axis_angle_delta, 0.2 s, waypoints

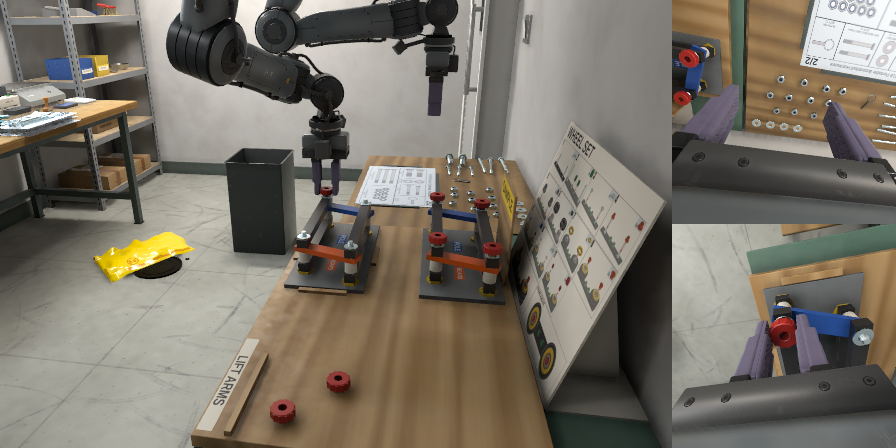R 71 81 897, 0 0 -100, 100 4 0, 28. L 292 262 1049, 0 0 -100, 0 100 0, 94. Base. Camera 298 -998 1267, -17 91 -38, 98 19 -1

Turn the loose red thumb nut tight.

right position: 0.0 0.0 0.0; rotation: 0.00 0.00 -1.00 13.3; gripper: 3.9
left position: 0.0 0.0 0.0
base: 0.0 0.0 0.0
